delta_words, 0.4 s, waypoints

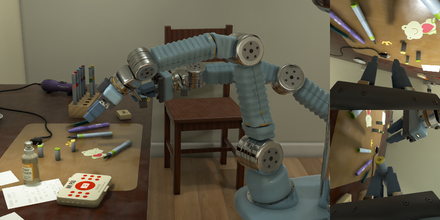R -91 436 1516, -87 18 -45, -2 -94 -34, 14. L -215 454 1365, -69 71 15, -9 11 -99, 34. Camera 555, 0 31 95, 100 0 0

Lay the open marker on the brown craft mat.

R right 0 close 14 L right 73 up 61 away 103 tipaway 16 cw 21 tipright 3
